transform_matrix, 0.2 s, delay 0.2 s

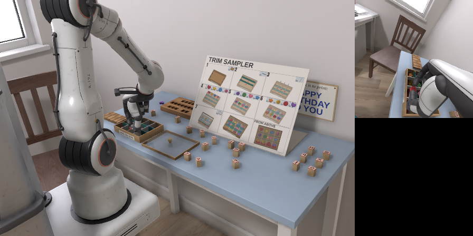R 400 268 39, -10 8 -99, 37 93 4, 7, tips 25 46 155, 25 83 157, 9 64 89, -14 61 79, -31 60 72. Base. Camera -289 -693 623, 63 64 -43, 68 -73 -8
matrix: -0.924 0.369 -0.104 0.400 0.362 0.929 0.081 0.268 0.127 0.037 -0.991 0.039; gripper: 0.007; thumb: 0.025 0.046 0.155; index: 0.025 0.083 0.157; middle: 0.009 0.064 0.089; ring: -0.014 0.061 0.079; little: -0.031 0.060 0.072
base: 0.000 0.000 0.000

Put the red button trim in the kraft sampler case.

matrix: -0.925 0.361 -0.119 0.400 0.353 0.932 0.083 0.268 0.141 0.035 -0.989 0.037; gripper: 0.000; thumb: 0.024 0.053 0.152; index: 0.026 0.077 0.154; ring: -0.014 0.062 0.079; little: -0.030 0.060 0.072
